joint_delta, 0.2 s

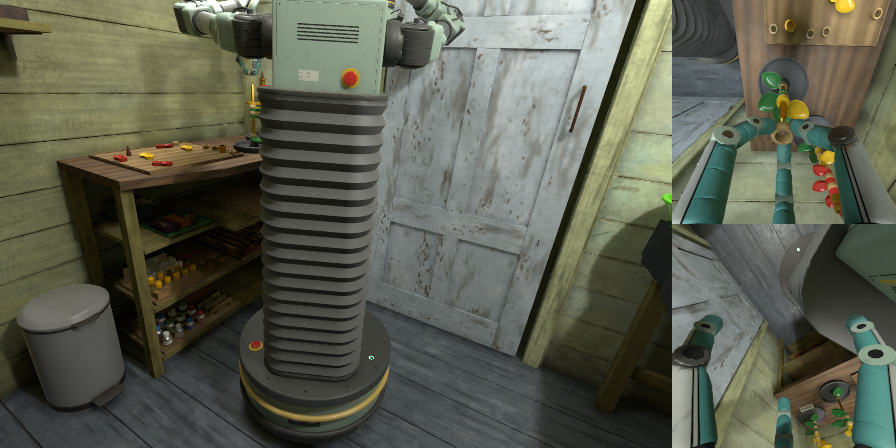R joints 103 27 -49 140 -98 138 162, 239 -138 1171, 0 0 -100, 0 100 0, 142, tips 0 -82 147, 71 41 147, -71 41 147. L joints 105 53 -85 86 -134 136 78, 517 369 1120, 0 0 -100, -9 100 0, 21, tips 0 17 146, 16 -9 146, -17 -10 146. Torso joints 385. Base. Camera -997 -95 1117, 92 5 -39, 8 -100 6

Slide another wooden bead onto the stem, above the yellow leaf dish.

Ri500500500 L456510519522502467531486t500493497i490505495m509506495 B500500500
